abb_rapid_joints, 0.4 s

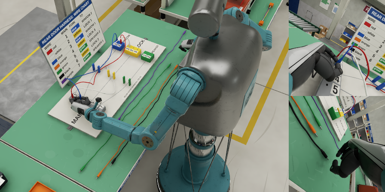R joints -39 36 3 137 -7 -60 23, 275 -371 33, 6 -36 -93, 100 5 4, 5, tips 18 32 106, 18 62 108, 7 43 74. L joints 17 16 -5 72 79 -21 12, 602 231 63, 52 -79 -32, -84 -54 -1, 0, tips 18 -36 106, 19 -55 108, 7 -45 63. Torso joints 391. Base. Camera -252 1070 1443, 32 -56 -77, -87 -49 -1
T_ROB_R: MoveAbsJ [-38.9,35.6,3.2,137.2,-7.1,-60.3,23.5], vmax, fine, tool0;
T_ROB_R: g_MoveTo 5.4;
T_ROB_R: Set_thumb [18.0,32.1,106.3];
T_ROB_R: Set_index [18.2,61.8,108.0];
T_ROB_R: Set_middle [6.7,43.2,74.0];
T_ROB_L: MoveAbsJ [16.8,16.2,-4.9,72.4,79.5,-20.6,12.0], vmax, fine, tool0;
T_ROB_L: g_MoveTo 0.0;
T_ROB_L: Set_thumb [17.6,-35.7,105.9];
T_ROB_L: Set_index [18.6,-55.3,107.9];
T_ROB_L: Set_middle [6.6,-44.9,63.3];
Set_torso [391.4];
Set_base [0.0,0.0,0.0];

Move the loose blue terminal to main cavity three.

T_ROB_R: g_MoveTo 5.5;
T_ROB_R: Set_thumb [18.0,32.2,106.3];
T_ROB_R: Set_index [17.4,61.4,107.4];
T_ROB_R: Set_middle [6.7,43.2,74.2];
T_ROB_L: MoveAbsJ [16.9,16.0,-4.6,71.4,81.6,-20.8,9.4], vmax, fine, tool0;
T_ROB_L: g_MoveTo 0.3;
T_ROB_L: Set_thumb [18.3,-40.2,103.9];
T_ROB_L: Set_index [19.4,-50.7,105.5];
T_ROB_L: Set_middle [6.6,-45.0,63.3];
Set_base [0.1,0.0,0.0];
